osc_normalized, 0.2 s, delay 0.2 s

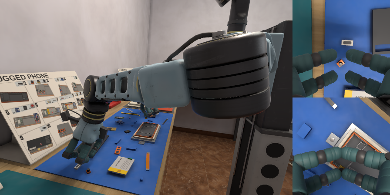R 372 -77 54, -21 -16 -97, -59 81 -1, 0, tips 19 -6 108, 19 6 108, -19 8 109, -19 -8 109. L 497 331 39, 26 1 -97, 3 -100 0, 10, tips 19 13 109, 19 -13 109, -19 -13 109, -19 13 109. Base. Camera 238 708 326, 20 -96 -21, -97 -21 6

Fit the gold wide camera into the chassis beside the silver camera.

[-0.083, 0.215, -0.039, -0.001, 0.005, -0.024, 0.99, 0.000, 0.000, 0.000, 0.000, 0.000, 0.000, 0.000, 0.000, 0.000, 0.000, 0.000, 0.000, 0.000, 0.000, 0.000, 0.000, 0.000, 0.000, 0.82, 0.000, 0.000, 0.000, 0.000, 0.000, 0.000, 0.000, 0.000, 0.000, 0.000, 0.000, 0.000, 0.000, 0.000, 0.000]
